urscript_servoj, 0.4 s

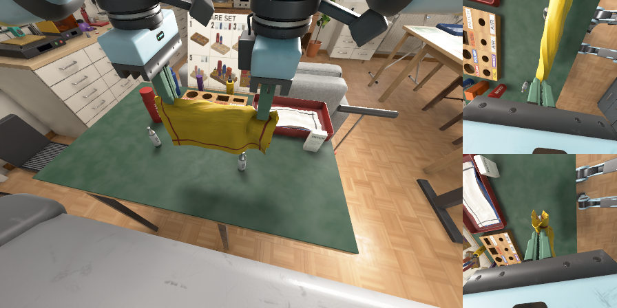R joints 148 12 -89 94 -66 94 -7, 436 8 245, 9 -1 -100, -100 0 -9, 2. L joints 144 44 -84 112 111 -103 -19, 435 187 243, 8 0 -100, -100 1 -8, 2. Torso joints 381. Base. Head 12 52. Camera 196 15 416, 60 13 -79, 21 -98 0
servoj([2.5806, 0.2076, -1.5526, 1.6433, -1.1528, 1.6481, -0.1203]) # right
rq_move(250) # right
servoj([2.5103, 0.7629, -1.4680, 1.9573, 1.9454, -1.7892, -0.3368]) # left
rq_move(250) # left
set_torso([0.381])
set_base([0.000, 0.000, 0.0000])
set_head([0.2105, 0.9085])

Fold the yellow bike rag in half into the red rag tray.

servoj([2.5807, 0.2085, -1.5528, 1.6440, -1.1532, 1.6483, -0.1206]) # right
rq_move(255) # right
servoj([2.5104, 0.7621, -1.4681, 1.9570, 1.9450, -1.7893, -0.3364]) # left
rq_move(255) # left
set_base([0.019, -0.031, 0.0007])
